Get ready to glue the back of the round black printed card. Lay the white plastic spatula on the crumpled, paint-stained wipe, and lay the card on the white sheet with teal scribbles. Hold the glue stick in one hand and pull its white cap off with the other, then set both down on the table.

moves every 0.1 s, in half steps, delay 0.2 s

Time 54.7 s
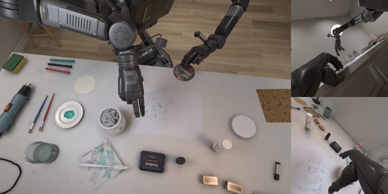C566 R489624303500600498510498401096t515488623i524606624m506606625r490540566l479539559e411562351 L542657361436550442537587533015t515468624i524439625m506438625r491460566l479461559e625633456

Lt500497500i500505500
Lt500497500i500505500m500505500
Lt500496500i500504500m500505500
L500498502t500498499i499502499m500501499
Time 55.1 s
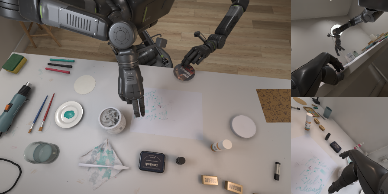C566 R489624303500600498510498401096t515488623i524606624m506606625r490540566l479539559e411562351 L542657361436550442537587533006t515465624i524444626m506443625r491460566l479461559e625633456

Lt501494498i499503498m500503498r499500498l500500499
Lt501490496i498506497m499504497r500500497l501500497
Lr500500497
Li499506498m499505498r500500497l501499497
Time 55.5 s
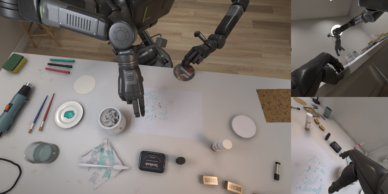C566 R489624303500600498510498401096t515488623i524606624m506606625r490540566l479539559e411562351 L542657361436550442537587533002t516462623i524445625m507444625r490460565l478461558e625633456

Lt500493498r500500497
Lr500500497l500500498
Lr500500497l500500498
hold
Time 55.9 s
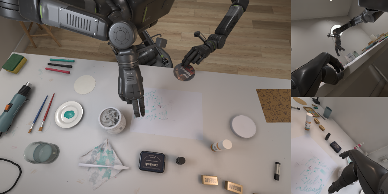C566 R489624303500600498510498401096t515488623i524606624m506606625r490540566l479539559e411562351 L542656361436550442537587533002t515462623i524446625m506445625r490460561l479460555e625633456

L500496502r500499498l500499498
L500490502
L500480502
L500470500r499499499l500499499
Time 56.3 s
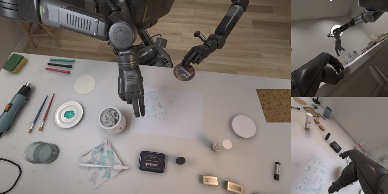C566 R489624303500600498510498401096t515488623i524606624m506606625r490540566l479539559e411562351 L542656361436550442537587533001t515462623i524446625m506445625r490460558l479460552e625633456

L496460497
L494450491
L486446479t501493498m500504498r500499499
L480444467500502498500
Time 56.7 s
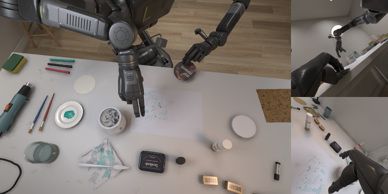C566 R489624303500600498510498401096t515488623i524606624m506606625r490540566l479539559e411562351 L542650360436550442537587534000t515460623i523448625m506446625r490459557l478459551e626630456

L471452451500504498500
L466462440502506498500
L458476428503508496500
L457484423503508496500
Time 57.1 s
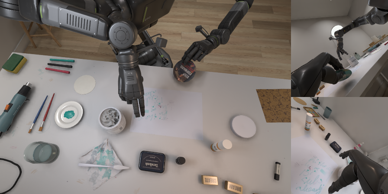C566 R489624303500600498510498401096t515488623i524606624m506606625r490540566l479539559e411562351 L537641351435551444539586533000t515460623i523447625m506447624r490458556l478459551e625626445

L455488421503508495500
L456492419503508495500
L456494419503510495500
L456496419503510496500
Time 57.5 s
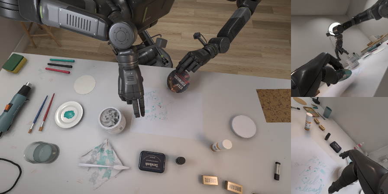C566 R489624303500600498510498401096t515488623i524606624m506606625r490540566l479539559e411562351 L529639336433555449543584533000t515460623i523447625m506447624r490458556l478459551e619620427

L456498419503508496500
L455500421501508496500
L461504431501506496500
L467508442501504496500
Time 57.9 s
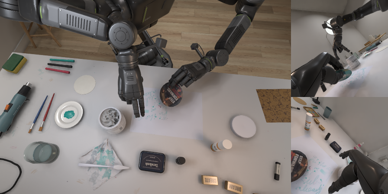C566 R489624303500600498510498401096t515488623i524606624m506606625r490540566l479539559e411562351 L521639322432557454547582532000t515460623i523447625m506447624r490458556l478459551e611614414

L478514461500502498500
L483518474
L492516488500500500500
L495510495
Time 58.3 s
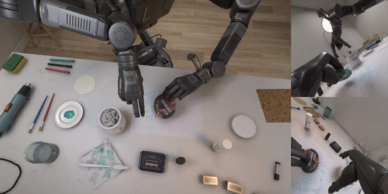C566 R489624303500600498510498401096t515488623i524606624m506606625r490540566l479539559e411562351 L515642311431559457550581531000t515460623i523447625m506447624r490458556l478459551e599613401

L498504500
hold
hold
hold
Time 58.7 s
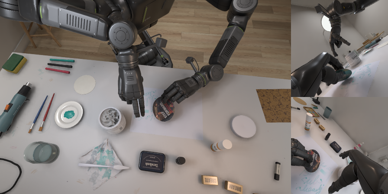C566 R489624303500600498510498401096t515488623i524606624m506606625r490540566l479539559e411562351 L514644310431559457550581531000t515460623i523447625m506447624r490458556l478459551e597614400

L502500502501500496500t500497499i499503499m500503499
L503502505504500491500t500499500i500501500m500501500
L503506505509500486500t500501500i500499500m500499500
L503508507512500482500t500501500i500498500m500498500
L501510504513500478500t500502500i500498500m500497500
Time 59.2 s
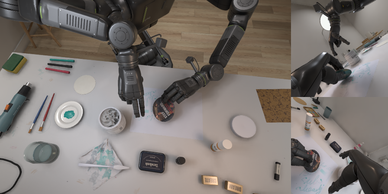C566 R489624303500600498510498401096t515488623i524606624m506606625r490540566l479539559e411562351 L515645310434563459554577534000t515461623i524447625m506446625r490458556l478459551e597611400

L501510504513500476500t500503500i500497500m500497500
L500510502515500477500t500508500i500491500m500492500r500501502l500501501
L500510502515500477500t500511501i500489500m500490500r500501504l501503503
L500510500513500476500l501502505
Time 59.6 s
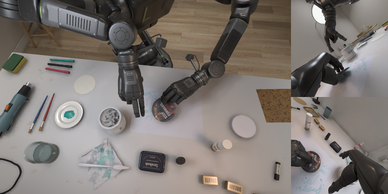C566 R489624303501600498510498401096t515488623i524606624m506606625r490540566l479539559e411562351 L515648311444576465564565540008t515465623i523442625m506441625r490458557l478459551e593600398

L502508502513500478500r500501506
L506504511510500484500i500498500
L512500521506500489500r500500504l500500502
L520496531r500500502
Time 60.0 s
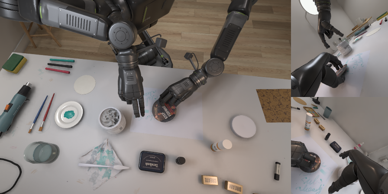C566 R489624303501600498510498401096t515488623i524606624m506606625r490540566l479539559e411562351 L516650311456585472572552545025t515474624i524433625m506433625r490460563l479461556e587590396

L524488534r500500502l500500502
L526468534
L522448533l500500502
L520424531
